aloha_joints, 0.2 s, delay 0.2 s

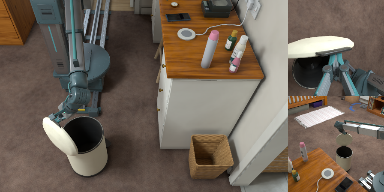R joints 82 77 196 188 -34 -87 -127, 31 -802 610, -57 5 -82, -61 63 47, 0. Torso joints 499. Camera 368 -1487 1624, 6 63 -78, 100 -5 4
[1.435, 1.340, 0.196, 0.188, -0.595, -1.511, -2.211, 0.00, 0.499]

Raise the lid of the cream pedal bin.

[1.452, 1.345, 0.202, 0.194, -0.600, -1.502, -2.226, 0.01, 0.499]
